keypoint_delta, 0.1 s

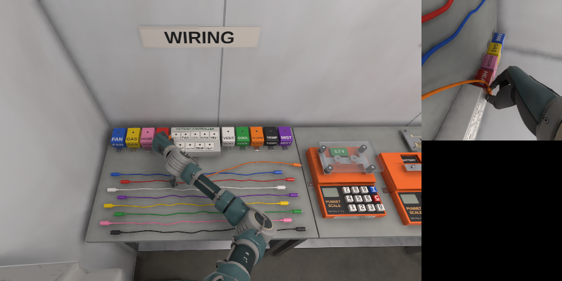R -167 854 555, 18 56 81, -97 -1 23, 1, tips 15 36 124, 16 59 126, 7 45 62, -10 42 56, -22 41 51. Base. Camera 910, 1 84 54, 100 -1 0

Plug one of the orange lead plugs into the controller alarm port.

R502498499496501501505501499t504529487i506470485m500500500r500500500l501499501 B500500500
